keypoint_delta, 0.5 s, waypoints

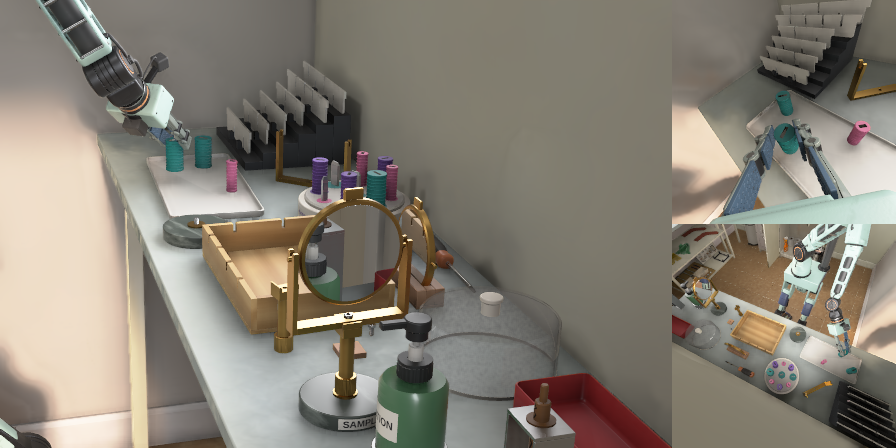R -286 589 2023, 26 61 75, 94 0 -33, 32. Base. Camera 678, 1 35 94, 100 -3 0

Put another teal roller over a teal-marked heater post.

R551431473560499482532499468 B500500500
